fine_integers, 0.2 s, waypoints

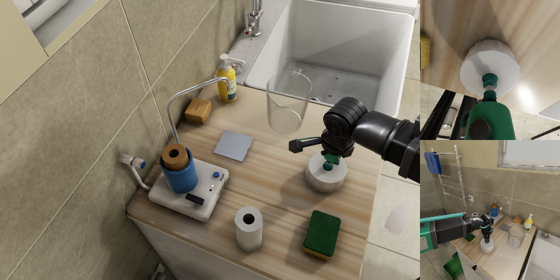R 175 -568 48, 0 0 -100, -27 -96 0, 0. Camera 581 -311 770, -23 -55 -80, -86 51 -10
17534,-56763,4834,31083,-4263,-22,0

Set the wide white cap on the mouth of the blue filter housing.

17526,-56762,5529,31080,-4263,-22,0
